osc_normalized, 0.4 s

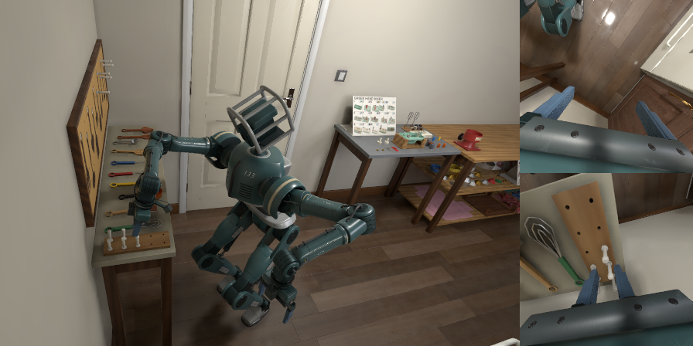R 557 -34 98, 24 -11 -96, 39 92 -1, 28. L 317 471 58, 0 0 -100, 0 100 0, 110. Base. Camera 860 816 961, -61 -58 -54, -75 64 15

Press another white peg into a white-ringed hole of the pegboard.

[0.002, 0.005, -0.029, 0.007, 0.015, 0.002, 0.49, 0.000, 0.000, 0.000, 0.000, 0.000, 0.000, -1.00, 0.000, 0.000, 0.000]
